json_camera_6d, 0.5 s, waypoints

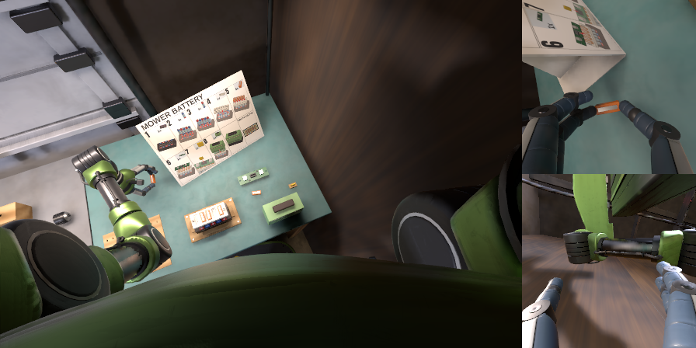R 229 248 459, 4 -25 -97, 9 97 -24, 126, tips 0 -75 146, 12 74 147, -12 74 147. L -427 22 922, 37 -5 93, -7 99 8, 33, tips 0 23 147, 12 -31 147, -12 -24 146. Base. Head -7 68. Camera 1794, 0 -37 -93
{"right": {"position": [0.229, 0.248, 0.459], "rotation": [-0.995, 0.082, -0.057, 0.094, 0.965, -0.244], "gripper": 0.126, "thumb": [0.000, -0.075, 0.146], "index": [0.012, 0.074, 0.147], "middle": [-0.012, 0.074, 0.147]}, "left": {"position": [-0.427, 0.022, 0.922], "rotation": [0.924, 0.100, -0.368, -0.074, 0.994, 0.083], "gripper": 0.033, "thumb": [0.000, 0.023, 0.147], "index": [0.012, -0.031, 0.147], "middle": [-0.012, -0.024, 0.146]}, "base": [0.000, 0.000, 0.000], "head": [-0.120, 1.191]}

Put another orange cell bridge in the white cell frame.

{"right": {"position": [0.229, 0.248, 0.459], "rotation": [-0.995, 0.082, -0.057, 0.094, 0.965, -0.244], "gripper": 0.126, "thumb": [0.000, -0.075, 0.146], "index": [0.012, 0.074, 0.147], "middle": [-0.012, 0.074, 0.147]}, "left": {"position": [-0.359, 0.068, 0.871], "rotation": [0.541, 0.715, -0.442, -0.720, 0.666, 0.197], "gripper": 0.019, "thumb": [0.000, 0.017, 0.145], "index": [0.012, -0.031, 0.147], "middle": [-0.012, -0.016, 0.144]}, "base": [0.000, 0.000, 0.000], "head": [-0.121, 1.189]}
